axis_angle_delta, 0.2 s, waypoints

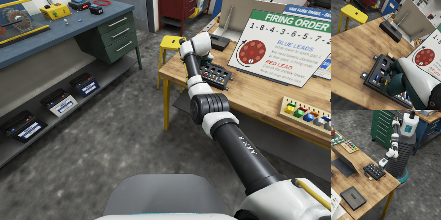R 737 -207 64, 0 1 -100, 83 -55 0, 14, tips 15 26 125, 15 67 125, 7 43 71, -10 41 66, -22 39 59. Base. Camera 104 -3 531, 59 -1 -81, -1 -100 0

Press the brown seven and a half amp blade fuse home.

position: -1.0 0.6 0.3; rotation: -0.52 -0.86 0.00 2.8; gripper: 1.4; thumb: 0.0 0.0 0.0; index: -0.1 0.0 0.0; middle: -0.1 0.0 0.2; ring: 0.0 0.0 0.0; little: 0.0 0.0 0.0
